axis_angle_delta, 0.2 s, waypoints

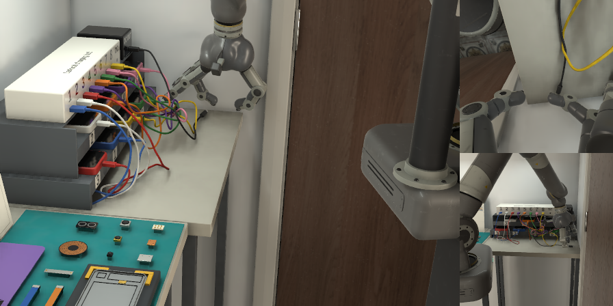R 540 345 889, 21 -5 -98, 44 90 5, 39, tips 0 -31 158, 30 125 157, 0 31 160, -30 125 157. Base. Camera -944 607 1415, 90 -17 -39, -17 -99 4

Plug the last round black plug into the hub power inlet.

position: 0.1 0.1 0.1; rotation: 0.55 -0.56 -0.62 0.4; gripper: 4.8; thumb: 0.0 -0.6 0.0; index: 0.0 0.0 0.0; middle: 0.0 0.4 -0.1; ring: 0.0 -0.1 0.1
base: 0.0 0.0 0.0
